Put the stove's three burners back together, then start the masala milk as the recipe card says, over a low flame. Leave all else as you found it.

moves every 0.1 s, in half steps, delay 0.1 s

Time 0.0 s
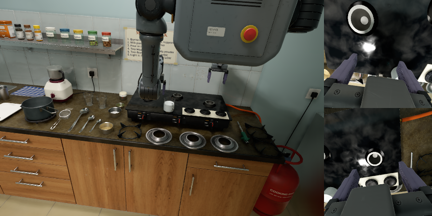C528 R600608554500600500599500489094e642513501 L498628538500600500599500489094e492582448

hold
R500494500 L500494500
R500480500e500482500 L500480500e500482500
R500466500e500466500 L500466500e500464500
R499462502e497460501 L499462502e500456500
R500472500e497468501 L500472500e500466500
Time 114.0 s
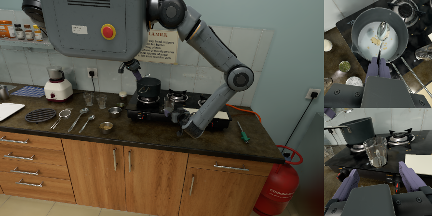C528 R527635496473521594596500527094e578555425 L471606545538586535567500426007e369552520

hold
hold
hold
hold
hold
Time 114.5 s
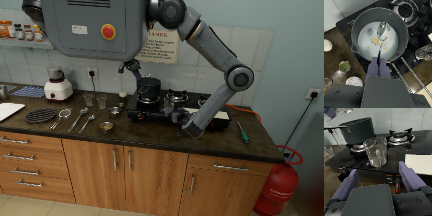C528 R527635496473521594596500527094e578555425 L471606545538586535567500426007e369552520

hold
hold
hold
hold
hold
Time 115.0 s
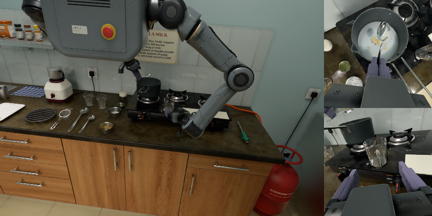C528 R527635496473521594596500527094e578555425 L471606545538586535567500426007e369552520

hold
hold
L487498484490500500500
L471494465481498504500e491490503
L452490443469496506500e481464516
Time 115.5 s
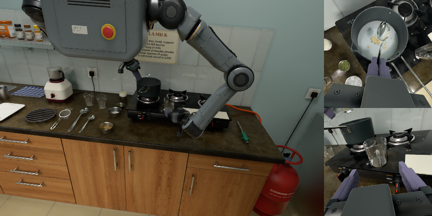C528 R527635496473521594596500527094e578555425 L469606543538587531567497426007e368551520

L438488421459494506500e465438527
L424490409453492509500e453424526
L417496402447492510500e449420518
L419512403444494510500e445434506
L421528407443494509500e445466489
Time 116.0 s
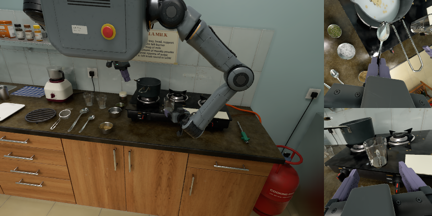C528 R527635496473521594596500527094e578555425 L450604520531595496573474437007e355533525

L425544412443492509500e450504473
L424556416443492509500e456526465
L426558417444492510500
L426558420446492509500
L430556422448492508500
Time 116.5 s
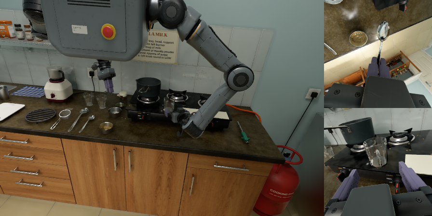C528 R527635496473521594596500527094e578555425 L430617497525583449580453463007e343539516

L432556426450492509500
L443566439455494508500
L457574453468496505500
L477568474483498503500
L493552493
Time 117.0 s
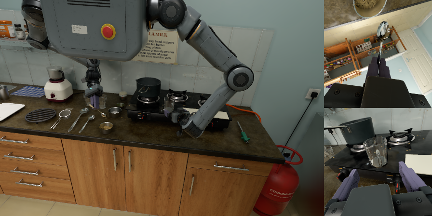C528 R527635496473521594596500527094e578555425 L415633481524559423584448487007e344548510

L502528501
L500510500
hold
hold
hold
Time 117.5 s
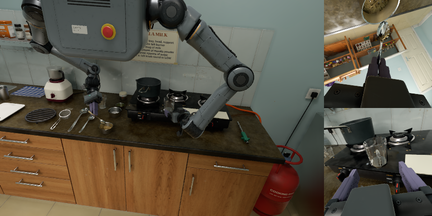C528 R527635496473521594596500527094e578555425 L414641480524558422585449488007e347551510

L502520501
L501542503e525514505
L502550501e528518505
L502544501e526518501
L498534499
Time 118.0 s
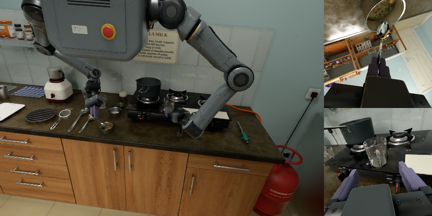C528 R527635496473521594596500527094e578555425 L414649480524558422585448488007e353555511

L498522499503500499500
L493518500517502490500
L489518502531504480500
L486518503535504481500
L492518504535504485500
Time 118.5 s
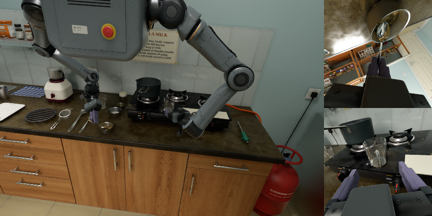C528 R527635496473521594596500528094e578555425 L412655480528567431579443477007e345554506

L498516506534504489500
L500514507532502495500
L503512507529498500500
L505510506528496502500
L510508507526494508500
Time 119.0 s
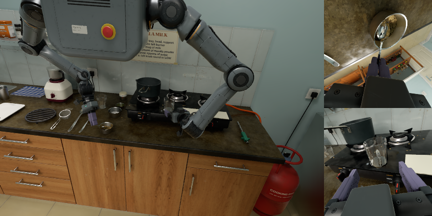C528 R527635496473521594596500528094e578555425 L412659481531581451576448461007e337552501

L510506507524490511500
L508504503515494506500
L500502500508500498500
L496502502508504496500e493494500
L494502501509506494500
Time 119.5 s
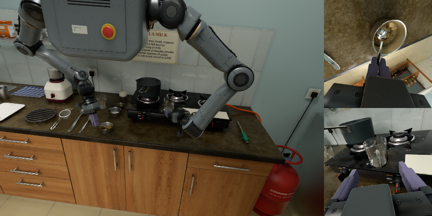C528 R527635496473521594596500527094e578555425 L414661483529590468580459456007e335552498

L496500502512506494500
L496500499515506493500
L496502499519506494500
L496502499523508491500
L494504498527510492500
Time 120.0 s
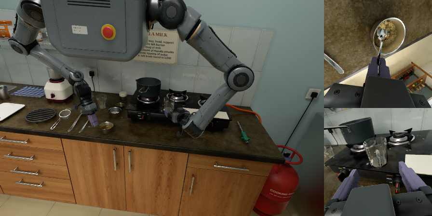C528 R527635496473521594596500527094e578555425 L413661483532592478575461446007e331550495

L494506498532512493500
L494510498539512493500
L497510498545512492500
L496508495552510492500e487516455
L497502493555506494500
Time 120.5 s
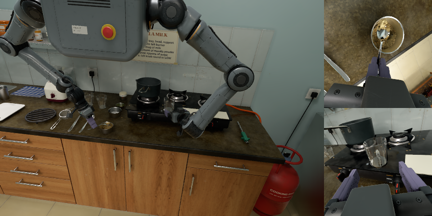C528 R527635496473521594596500527094e578555425 L411663482539592508564479426007e324551484

L496486485547502498500
L498474479534500499500
L500478486517498500500
hold
hold
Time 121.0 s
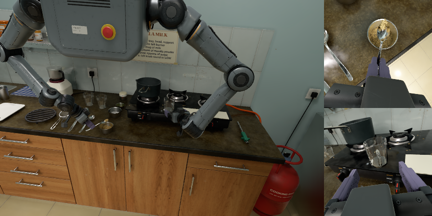C528 R527635496473521594596500527094e578555425 L410660479540585535563502422007e324556476

hold
hold
hold
hold
hold
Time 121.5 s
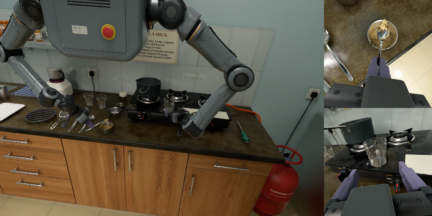C528 R527635496473521594596500527094e578555425 L411659479540585535563502422007e324556475

hold
hold
hold
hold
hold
